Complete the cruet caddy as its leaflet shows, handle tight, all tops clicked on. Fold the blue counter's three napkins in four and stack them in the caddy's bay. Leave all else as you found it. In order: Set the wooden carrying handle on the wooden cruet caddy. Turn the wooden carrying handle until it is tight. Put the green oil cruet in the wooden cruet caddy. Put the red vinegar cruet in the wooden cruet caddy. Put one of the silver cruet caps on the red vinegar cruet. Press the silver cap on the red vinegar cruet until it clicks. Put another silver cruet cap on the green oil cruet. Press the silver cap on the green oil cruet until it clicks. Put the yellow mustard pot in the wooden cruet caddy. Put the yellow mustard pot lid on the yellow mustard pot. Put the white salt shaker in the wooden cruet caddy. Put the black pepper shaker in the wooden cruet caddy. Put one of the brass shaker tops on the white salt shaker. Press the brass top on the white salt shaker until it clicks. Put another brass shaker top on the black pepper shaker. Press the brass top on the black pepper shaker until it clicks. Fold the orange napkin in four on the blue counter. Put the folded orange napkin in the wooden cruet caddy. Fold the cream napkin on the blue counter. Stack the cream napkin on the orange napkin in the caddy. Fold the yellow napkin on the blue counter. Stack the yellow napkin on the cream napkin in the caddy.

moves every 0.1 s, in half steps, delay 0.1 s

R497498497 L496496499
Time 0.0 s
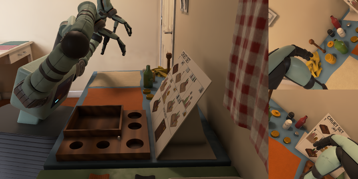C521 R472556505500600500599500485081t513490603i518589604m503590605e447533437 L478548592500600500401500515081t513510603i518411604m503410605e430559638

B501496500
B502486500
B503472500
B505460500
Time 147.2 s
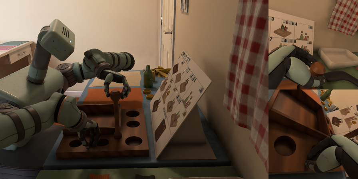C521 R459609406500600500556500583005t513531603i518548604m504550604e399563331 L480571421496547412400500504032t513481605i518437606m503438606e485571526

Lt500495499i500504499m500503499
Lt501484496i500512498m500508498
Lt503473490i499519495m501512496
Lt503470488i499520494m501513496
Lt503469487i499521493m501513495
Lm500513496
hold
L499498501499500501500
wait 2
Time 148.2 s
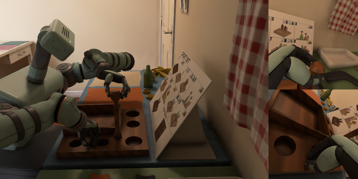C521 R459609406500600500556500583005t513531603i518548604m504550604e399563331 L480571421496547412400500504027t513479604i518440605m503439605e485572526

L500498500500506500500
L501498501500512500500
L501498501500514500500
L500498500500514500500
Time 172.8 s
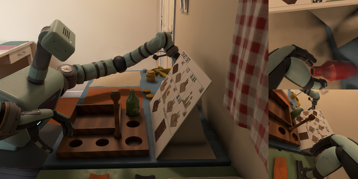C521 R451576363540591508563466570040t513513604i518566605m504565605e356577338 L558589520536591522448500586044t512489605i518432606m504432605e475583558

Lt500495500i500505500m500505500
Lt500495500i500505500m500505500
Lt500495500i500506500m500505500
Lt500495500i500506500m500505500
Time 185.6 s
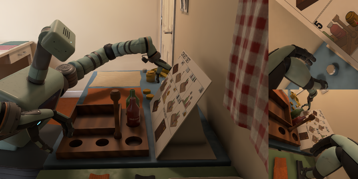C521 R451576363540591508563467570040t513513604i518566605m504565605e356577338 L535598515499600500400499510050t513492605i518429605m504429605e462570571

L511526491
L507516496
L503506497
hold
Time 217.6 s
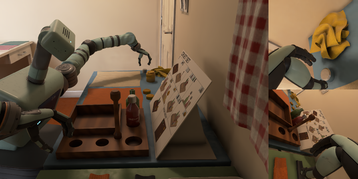C521 R451576363540591508563467570040t513513604i518566605m504565605e356577337 L513604630500600500404500472050t513492604i518430605m503430605e427566589

L497514500
L499522499
L500526500
L499526499
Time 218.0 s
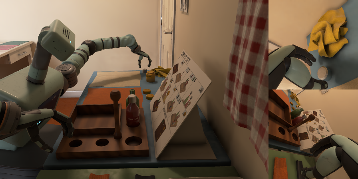C521 R451576363540591508563467570040t513513604i518566605m504565605e356577337 L513609630500600500404500472050t513492604i518430605m503430605e427566589

L499524499
L497518500
L499512499
hold
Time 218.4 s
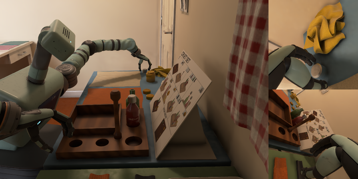C521 R451576363540591508563467570040t513513604i518566605m504565605e356577337 L513614630500600500404500472050t513492604i518430605m503430605e427566589

hold
hold
Lt500495500i500505500m501505500
hold
Lt500495500i500505500m500505500
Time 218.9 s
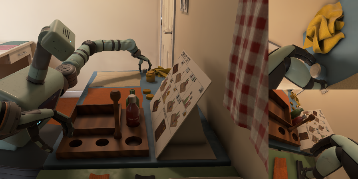C521 R451576363540591508563467570040t513513604i518566605m504565605e356577337 L513614630500600500404500472044t513489604i518433605m504433605e427566589

Lt500496500i500505500m500505500
Lt500496500i500505500m500505500
Lt500496500i500505500m500505500
Lt500496500i500505500m500505500
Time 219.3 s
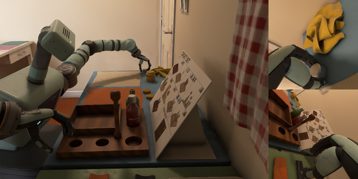C521 R451576363540591508563467570040t513513604i518566605m504565605e356577337 L513614630500600500404500472034t513485604i518439605m504439605e427566589

Lt500496500i500505500m500505500
Lt500496500i500505500m500505500
Lt500496500i500505500m500505500
Lt500499500i500501500m500501500
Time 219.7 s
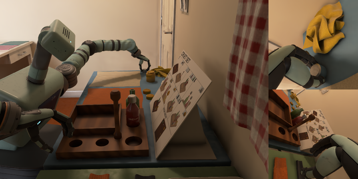C521 R451576363540591508563467570040t513513604i518566605m504565605e356577337 L513614630500600500404500472027t513482605i518443606m504444606e427566589

Lt500493499i500504499m500501499
Lt501486496i500508497m500503498
Lt501482496i500511497m500505498
hold
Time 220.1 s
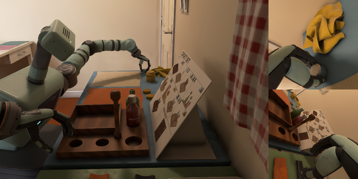C521 R451576363540591508563467570040t513513604i518566605m504565605e356577337 L513614630500600500404500472024t513480604i518444605m503444605e427566589

Lt502484496i499511497m500506498
hold
hold
L497486497
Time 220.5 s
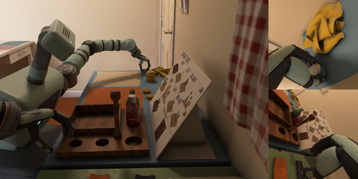C521 R451576363540591508563467570040t513513604i518566605m504565605e356577337 L513614630500600500404500472024t513480604i518444605m503444605e427566589

L496472493
L494452489
L491438486
L490426476
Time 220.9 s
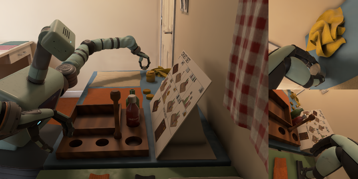C521 R451576363540591508563467570040t513513604i518566605m504565605e356577337 L513606628500600500404500472024t513480604i518444605m503444605e425565589

L491420463500502500500e490500502
L488428446500506500500e486502503
L485442429500510500500e479500504
L485458418499510501500
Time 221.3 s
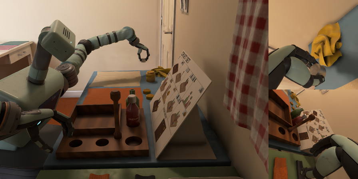C521 R451576363540591508563467570040t513513604i518566605m504565605e356577337 L510591617500600501403500476024t513480604i518444605m503444605e420565590

L485468412499512501500
L485476410499512501500
L486478408497512500500
L488478407497512500500
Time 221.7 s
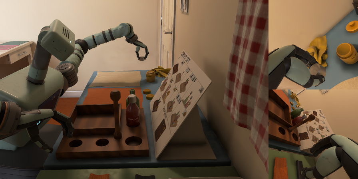C521 R451576363540591508563467570040t513513604i518566605m504565605e356577337 L508585597500600501401500484024t513480604i518444605m503444605e415564590

L486476408499512501500
L485478407499514501500e506502500
L485480407497514500500
L486480408497512500500
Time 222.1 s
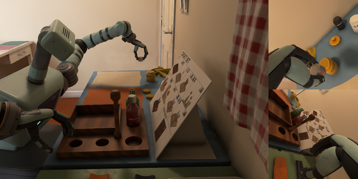C521 R451576363540591508563467570040t513513604i518566605m504565605e356577337 L505581577500600501400500493024t513480604i518444605m503444605e414564590

L486480408499512501500
L488482407499512501500
L488484407499512501500
L486484408499512501500
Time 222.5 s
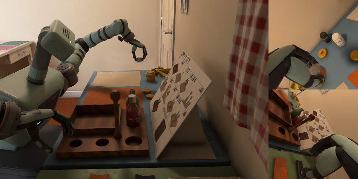C521 R451576363540591508563467570040t513513604i518566605m504565605e356577337 L503577557500600501400500502024t513480604i518444605m503444605e419562589

L486484408497510500500
L488486407497510500500
L489488408499510501500
L489490408499510501500
